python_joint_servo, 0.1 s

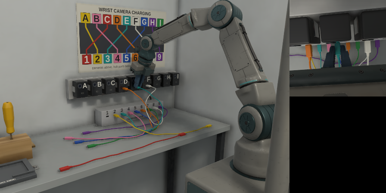R joints 15 26 27 88 -20 45 17, 676 39 185, 41 0 -91, 2 -100 1, 12. Torso joints 457. Camera -347 766 401, 78 -59 -21, -60 -80 2
arm.servo_j([0.265, 0.457, 0.471, 1.545, -0.358, 0.791, 0.303])
arm.gripper.move(0.012)
torso.move(0.457)

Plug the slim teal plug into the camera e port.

arm.servo_j([0.266, 0.450, 0.470, 1.557, -0.359, 0.775, 0.305])
arm.gripper.move(0.000)
